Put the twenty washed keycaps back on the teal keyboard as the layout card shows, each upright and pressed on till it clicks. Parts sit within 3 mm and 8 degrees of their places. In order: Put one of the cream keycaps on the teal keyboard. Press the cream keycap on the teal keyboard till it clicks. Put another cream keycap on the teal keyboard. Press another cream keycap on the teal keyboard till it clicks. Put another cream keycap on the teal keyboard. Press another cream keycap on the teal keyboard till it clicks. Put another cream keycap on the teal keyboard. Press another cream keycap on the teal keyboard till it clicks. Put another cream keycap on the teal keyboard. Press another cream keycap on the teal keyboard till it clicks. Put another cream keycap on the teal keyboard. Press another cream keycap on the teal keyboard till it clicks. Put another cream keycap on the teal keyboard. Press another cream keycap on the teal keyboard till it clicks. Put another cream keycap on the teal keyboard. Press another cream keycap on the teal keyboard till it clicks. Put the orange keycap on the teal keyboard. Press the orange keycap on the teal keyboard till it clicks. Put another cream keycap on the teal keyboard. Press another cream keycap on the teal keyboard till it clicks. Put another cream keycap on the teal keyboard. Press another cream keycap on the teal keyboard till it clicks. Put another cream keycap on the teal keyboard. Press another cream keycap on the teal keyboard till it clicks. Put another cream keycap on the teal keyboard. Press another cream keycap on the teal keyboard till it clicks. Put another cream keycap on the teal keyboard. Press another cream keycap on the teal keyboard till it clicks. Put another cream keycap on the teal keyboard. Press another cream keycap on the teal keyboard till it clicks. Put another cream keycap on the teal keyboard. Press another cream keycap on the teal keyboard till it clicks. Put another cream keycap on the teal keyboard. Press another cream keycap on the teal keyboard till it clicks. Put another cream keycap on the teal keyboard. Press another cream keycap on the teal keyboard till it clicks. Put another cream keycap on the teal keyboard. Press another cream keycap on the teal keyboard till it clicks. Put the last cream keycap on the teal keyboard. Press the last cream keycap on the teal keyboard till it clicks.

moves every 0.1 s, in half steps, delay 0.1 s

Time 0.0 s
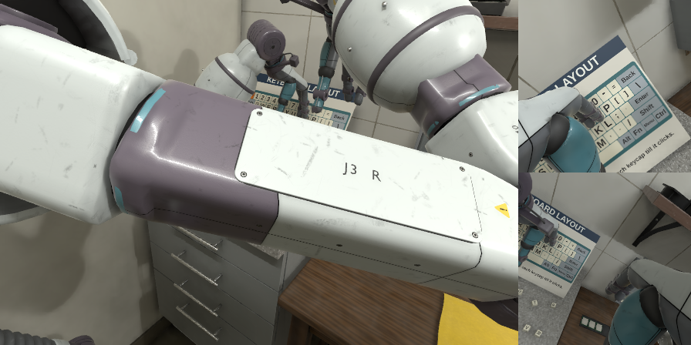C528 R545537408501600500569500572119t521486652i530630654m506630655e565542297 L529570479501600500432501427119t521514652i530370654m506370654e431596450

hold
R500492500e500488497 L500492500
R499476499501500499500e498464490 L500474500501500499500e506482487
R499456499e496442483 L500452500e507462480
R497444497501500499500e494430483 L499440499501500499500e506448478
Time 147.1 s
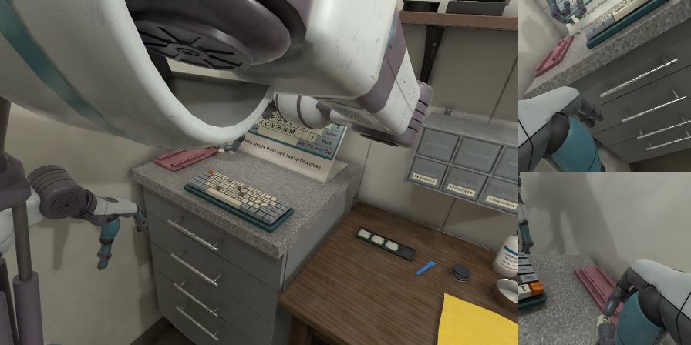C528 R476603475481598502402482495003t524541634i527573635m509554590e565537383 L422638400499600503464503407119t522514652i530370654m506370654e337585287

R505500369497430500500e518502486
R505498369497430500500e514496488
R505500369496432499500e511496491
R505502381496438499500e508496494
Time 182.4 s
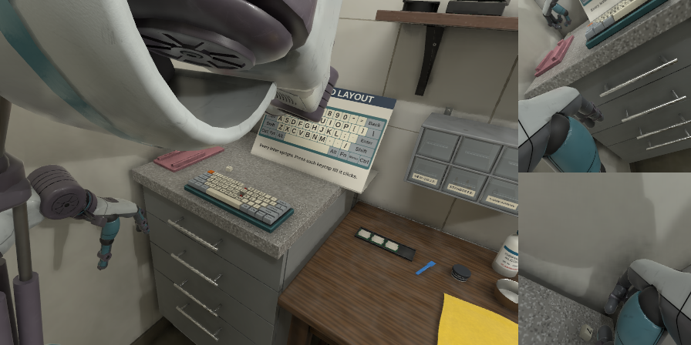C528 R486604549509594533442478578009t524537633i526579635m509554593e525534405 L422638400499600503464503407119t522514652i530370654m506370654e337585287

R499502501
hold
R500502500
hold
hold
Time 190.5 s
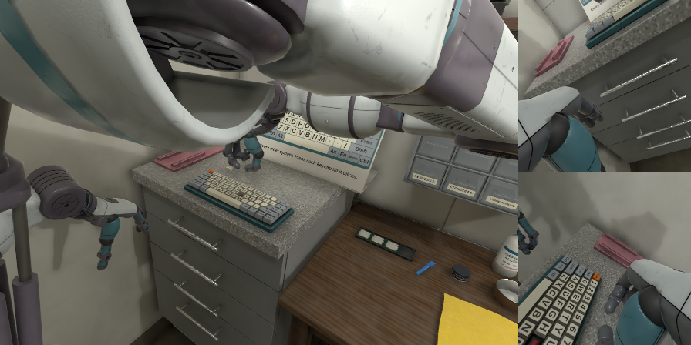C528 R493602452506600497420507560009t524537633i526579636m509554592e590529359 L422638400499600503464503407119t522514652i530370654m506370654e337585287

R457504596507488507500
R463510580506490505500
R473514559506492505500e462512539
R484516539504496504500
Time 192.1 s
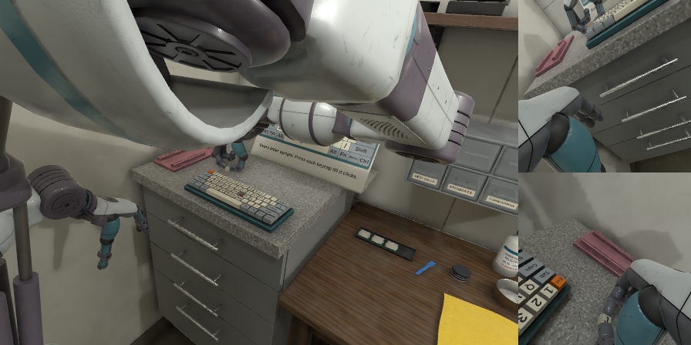C528 R483615472501600501415500553002t524541633i527574636m509554592e575539372 L422638400499600503464503407119t522514652i530370654m506370654e337585287

Rt500498500i500499499
Rm500500499
Rm500500498
Rt500501500i500499500
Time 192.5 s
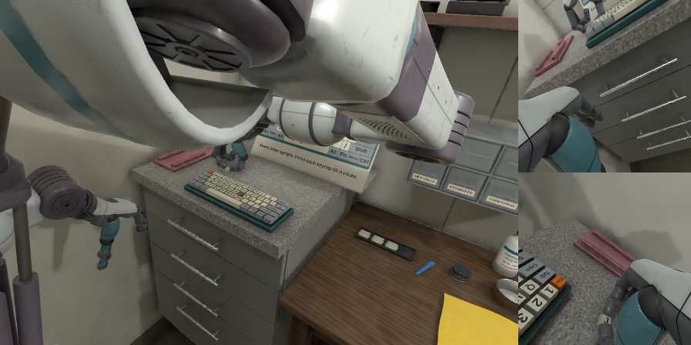C528 R483615472501600501415500553004t524539633i527573635m509554591e575539372 L422638400499600503464503407119t522514652i530370654m506370654e337585287

hold
R500496500i500499500
R501478501
R501460499500504500500i500498499e514476499
R507448477500524500500
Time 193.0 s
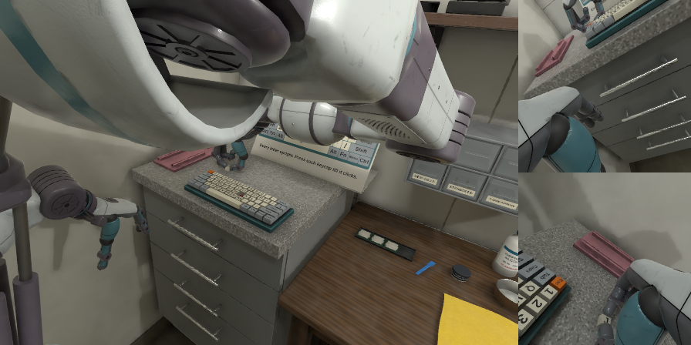C528 R484612472501600501415500553003t524540633i527573636m509554591e576536372 L422638400499600503464503407119t522514652i530370654m506370654e337585287

R513450453500544500500m500500499
R517468437500556500500e539528430
R518488433500562500500e526558424
R518504430499568501500
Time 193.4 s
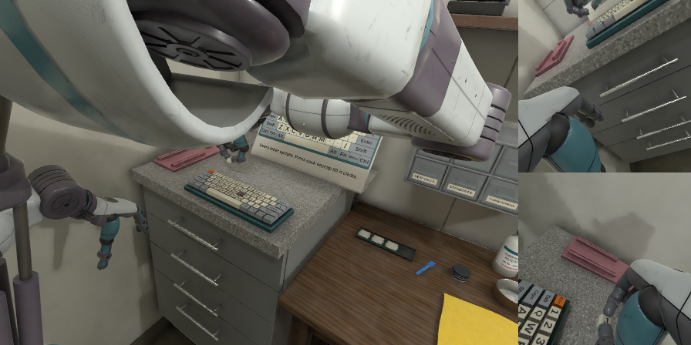C528 R486603461501600501438500579003t524540634i527572635m509554590e585540359 L422638400499600503464503407119t522514652i530370654m506370654e337585287

R520500427500576500500
R521500420499582499500
R522502410500588497500
R525502404500592497500e475564462
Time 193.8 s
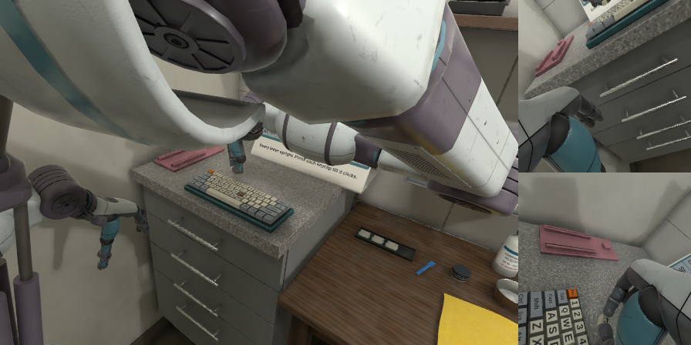C528 R491603444499600501492499600003t524540634i527572635m509554590e586553345 L422638400499600503464503407119t522514652i530370654m506370654e337585287

R524502408500588497500e474548481
R519502420498578496500e470540497
R514508440496558496500e469538502
R509514460496540496500e473532503
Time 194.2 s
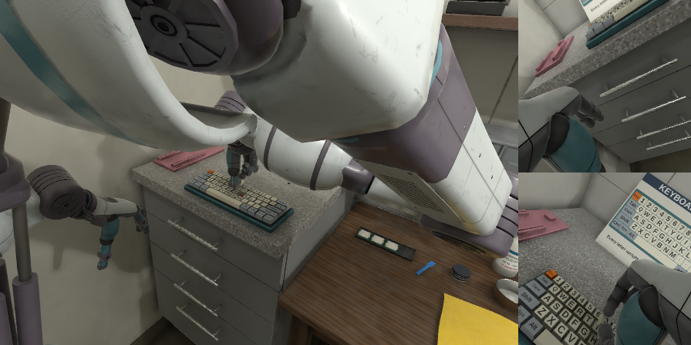C528 R496603426498600503552499586003t524540634i527572635m509554590e581562340 L422638400499600503464503407119t522514652i530370654m506370654e337585287

R503512479496522496500
R500506492
hold
hold
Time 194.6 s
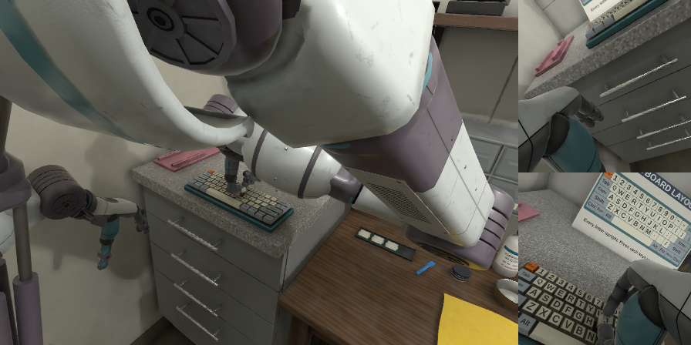C528 R497605422500600502563499578003t524540634i527572635m509554590e579565341 L422638400499600503464503407119t522514652i530370654m506370654e337585287

hold
hold
R500510500i500499500
R501518499500502500500t500501500i500499500
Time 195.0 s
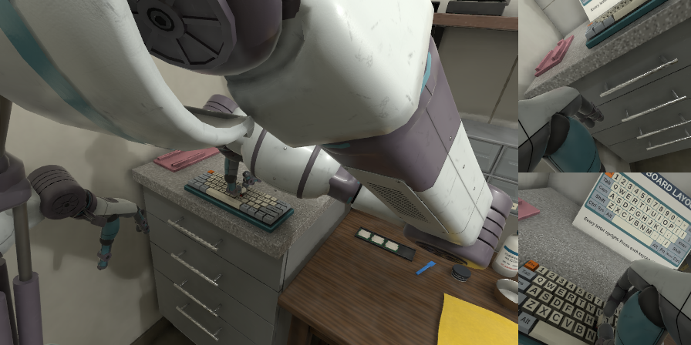C528 R497605422500600501563499578003t524540634i527572635m509554590e578565341 L422638400499600503464503407119t522514652i530370654m506370654e337585287

R501518499t500499500i500501500
R500510500
R500506500t500498500i500502500
Rt500498500
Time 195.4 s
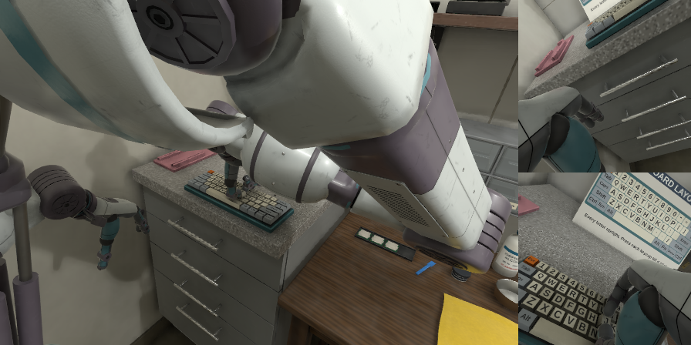C528 R497608422500600501564499577004t524539634i527573635m509554590e578566340 L422638400499600503464503407119t522514652i530370654m506370654e337585287

Rt500495500i499505500
Ri499506500
Rt500495500i499506501
Ri499504501
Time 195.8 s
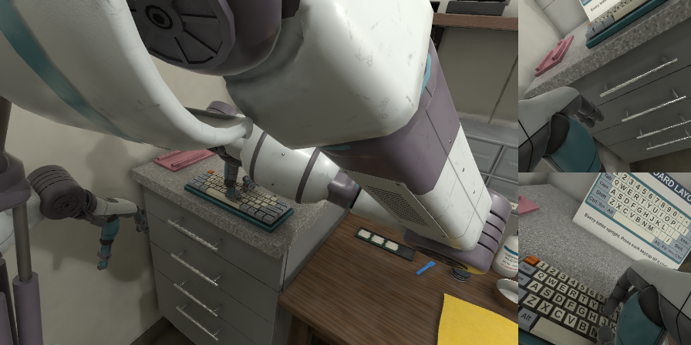C528 R497608422500600501563499577010t524536633i526577634m509554590e578566340 L422638400499600503464503407119t522514652i530370654m506370654e337585287

R499500499t500500501i499503501m500500503
R494494492493500505500t500501500i500501501
R489488485488500508500m500500501
R488490481486500509500i500499500
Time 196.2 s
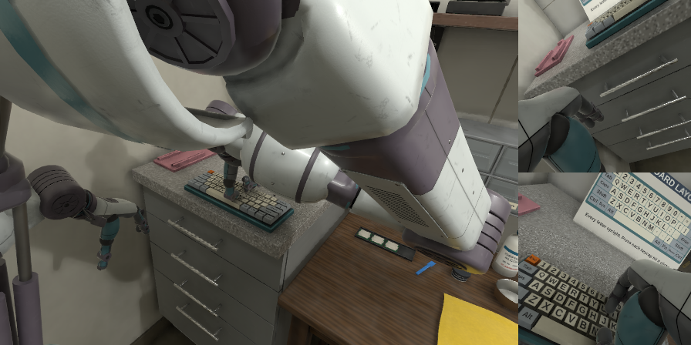C528 R496607420498600498563503577012t524535634i526579635m509554592e578566340 L422638400499600503464503407119t522514652i530370654m506370654e337585287

R486496482488500511500m500500498
R491504489490500508500m500500501
R497510497t500501500m500500501
R500516500m499500500
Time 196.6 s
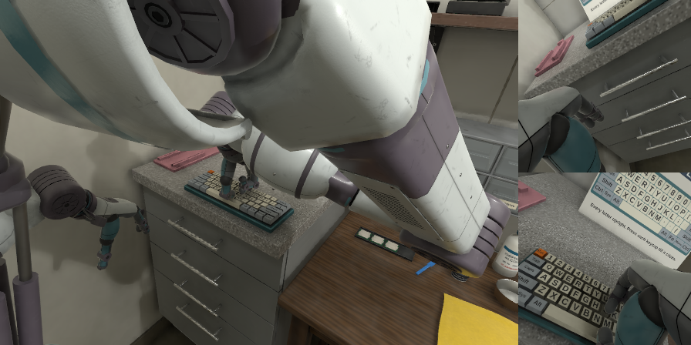C528 R493607417492599490563513576011t524535633i526579635m509554591e577567339 L422638400499600503464503407119t522514652i530370654m506370654e337585287

R500518500m500500499
R500516497e503498497
Rm500500499
hold
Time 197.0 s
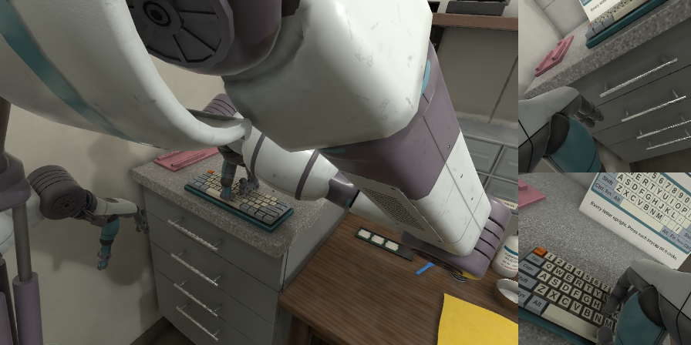C528 R494608417492599491563512577010t524536633i527577633m509554591e578566339 L422638400499600503464503407119t522514652i530370654m506370654e337585287

hold
R497494497
R503476497497500500500
R529462504501504499500t500502500i500501501m500500503
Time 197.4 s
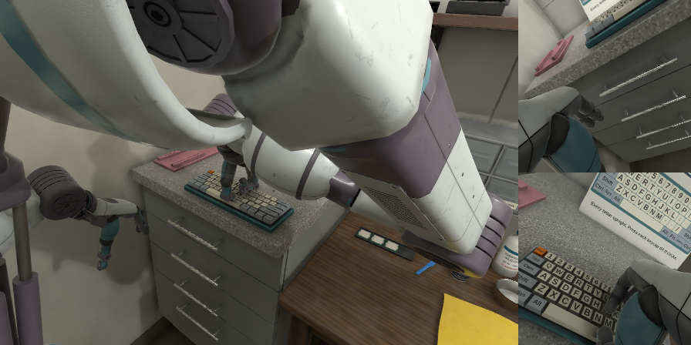C528 R493607417492599490563513577010t524536633i526578635m508554590e578566340 L422638400499600503464502407119t522514652i530370654m506370654e337585287

R559456510503508497500
R588474513504512496500m500500502e548460468
R610492516507516493500e554456452
R620500517508518491500e551458444
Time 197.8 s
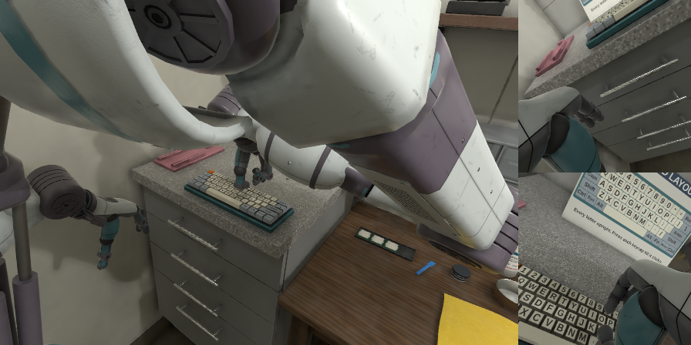C528 R508600419494600494569508572008t524538633i526579635m508554593e587559333 L422638400499600503464503407119t522514652i530370654m506370654e337585287

R620500517508518491500e545460444
R618502515508518491500e541464446
R620500517508516491500e536464451
R620502517508516491500e532466456
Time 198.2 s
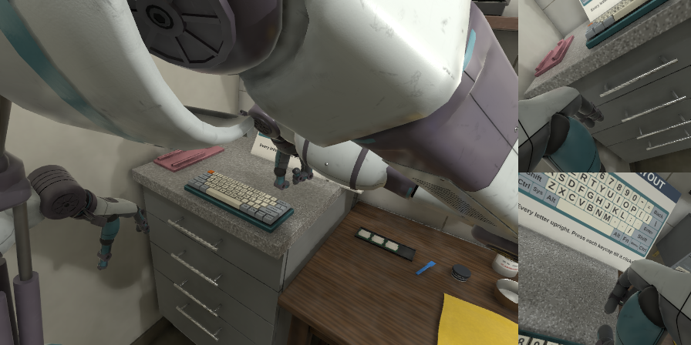C528 R535600423500600500578500562008t524538633i526579635m508554593e596550322 L422638400499600503464503407119t522514652i530370654m506370654e337585287

R620502520508518491500e525468461
R618506518507518490500e520472466
R617512517507516490500e516476471
R604532513505514491500e509490475
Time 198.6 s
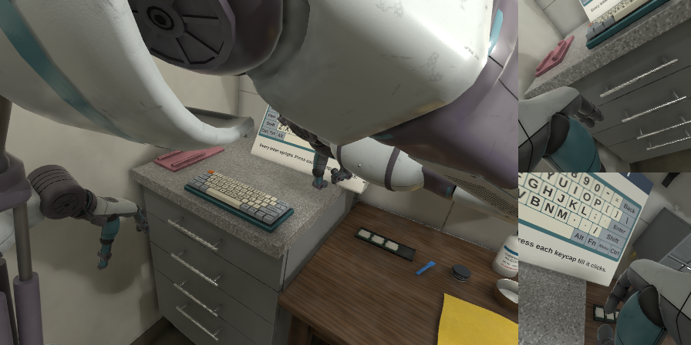C528 R562601427507600504585492551008t524538633i526579635m508554593e601544314 L422638400499600503464503407119t522514652i530370654m506370654e337585287

R590542514505514491500e502500483
R566538511504510493500e500502492
R543524506504506496500
R520512502
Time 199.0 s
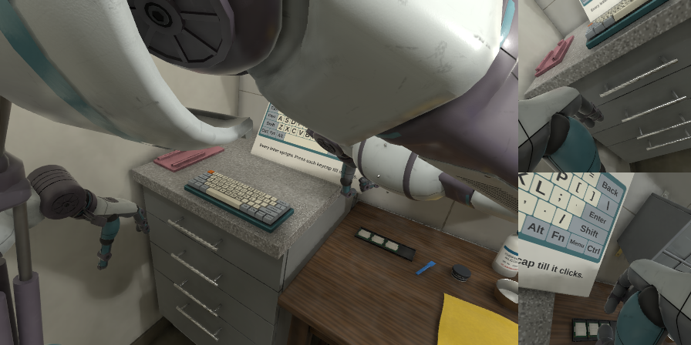C528 R580608430512599506589486544008t524538633i526579635m508554593e601543311 L422638400499600503464503407119t522514652i530370654m506370654e337585287

hold
hold
hold
hold
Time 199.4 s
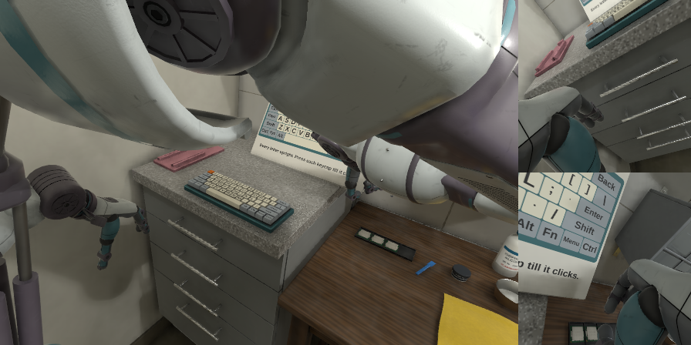C528 R582609430513599507589485543008t524538633i526579635m508554593e601543311 L422638400499600503464503407119t522514652i530370654m506370654e337585287

hold
R515504522
R529508542
R535510548499500499500
R528510544
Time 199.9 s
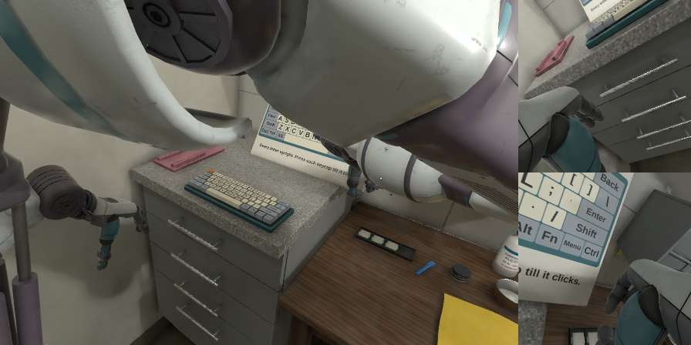C528 R586610436513599507589485543008t524538633i526579635m508554593e600545315 L422638400499600503464503407119t522514652i530370654m506370654e337585287

R506506532
R480502522e491508527
R462498525e488512535
R452498532e480518543
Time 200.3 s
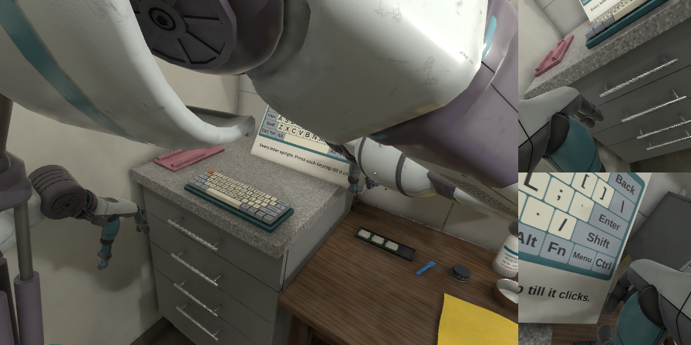C528 R585611443513599506589485543008t524538633i526579635m508554593e597547322 L422638400499600503464502407119t522514652i530370654m506370654e337585287

R447500538e474522547
R447500538e473520548
R447502535e473520548
R449500535e471518547
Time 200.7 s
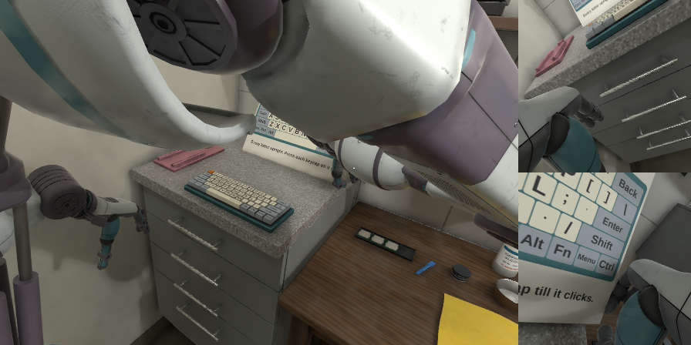C528 R574611451513599507589485543008t524538633i526579635m508554593e592552332 L422638400499600503464503407119t522514652i530370654m506370654e337585287

R452500532i500499500e472518542
R459500528e476514538
R471504520e483510528
R482498514
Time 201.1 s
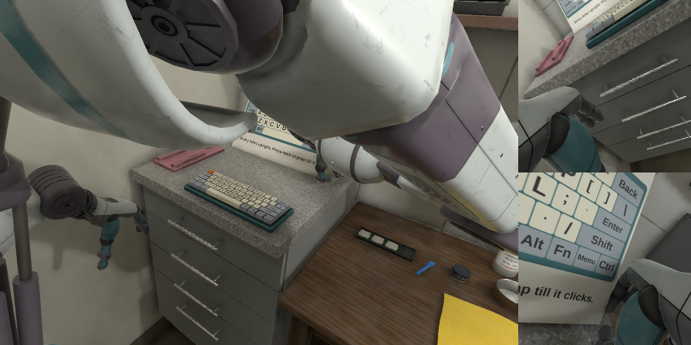C528 R564611457513599506589485543008t524538633i526579635m508554593e587555340 L422638400499600503464502407119t522514652i530370654m506370654e337585287

R490498508
R497500497
R500494479i500499499
R501488460
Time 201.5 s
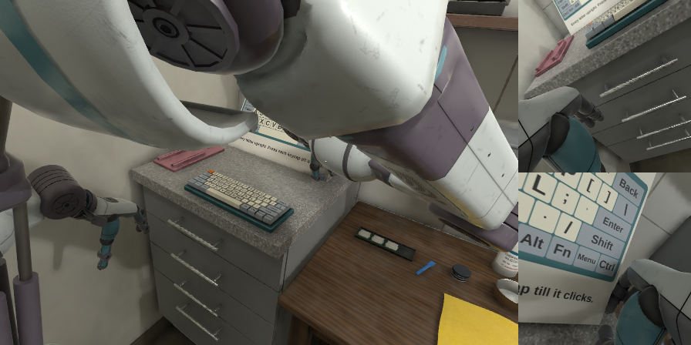C528 R563611458514599506589485543008t524538633i526579636m508554593e587555339 L422638400499600503464503407119t522514652i530370654m506370654e337585287

R502488456i499500500
R502492464i500501500
R502496480
hold
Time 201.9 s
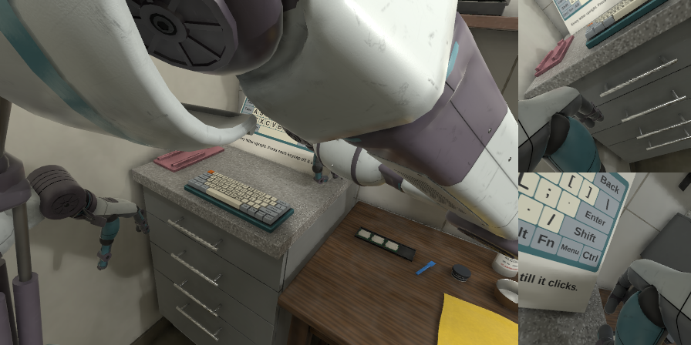C528 R563608449514599507589485543008t524538633i526579635m508554593e590554333 L422638400499600503464503407119t522514652i530370654m506370654e337585287

hold
hold
R478478483499478501500e522476479
R454456461497452503500t500497500i500502500e543456450
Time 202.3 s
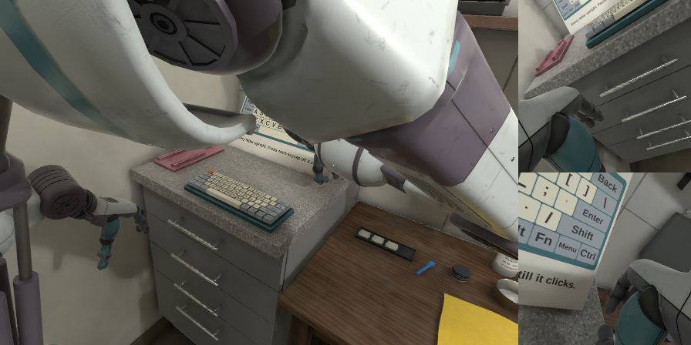C528 R562608449513599507588485545008t524538633i526579635m508554593e592552332 L422638400499600503464502407119t522514652i530370654m506370654e337585287

R432446441497426506500t500494500i499505500e556440421
R413454426496408507500t500491500i499508500e558430407
R404458421495402506500t500489500i499510500e553424408
R403464423493400507500t499490503i498511503e544424421
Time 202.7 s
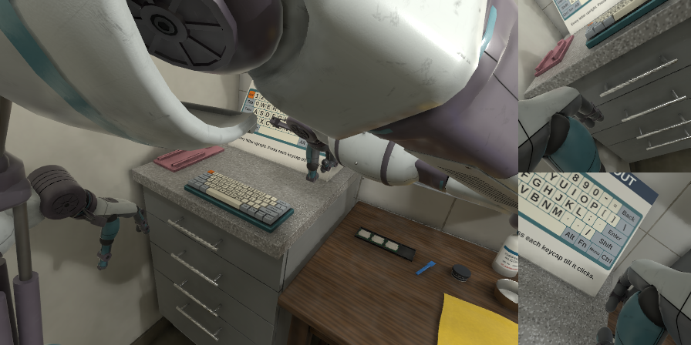C528 R546598436507599509549488586018t524531633i525585635m508554593e603538315 L422638400499600503464503407119t522514652i530370654m506370654e337585287

R404460424492398506500t496489510i497511509e536424436
R406452425492398506500t496489515i497510514e529426456
R409448428492402506500t499490515i498510516e522434479
R410452429492408503500t503493510e514450502
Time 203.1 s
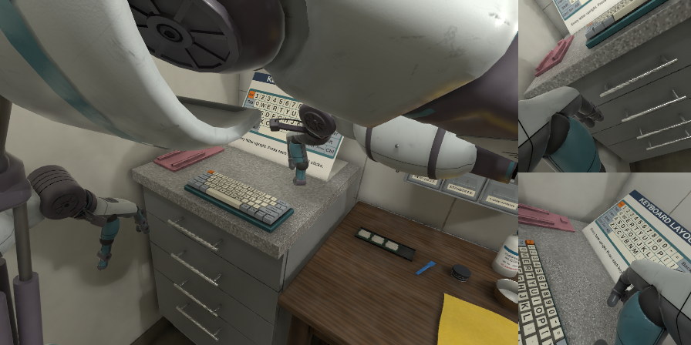C528 R525589419501600506476495597040t520517646i522600647m508554593e609524306 L422638400499600503464503407119t522514652i530370654m506370654e337585287

R416454438493414502500t503497505i500503505
R424458444493420502500
R440468456493438502500t501499501
R459478468494458503500t501498500
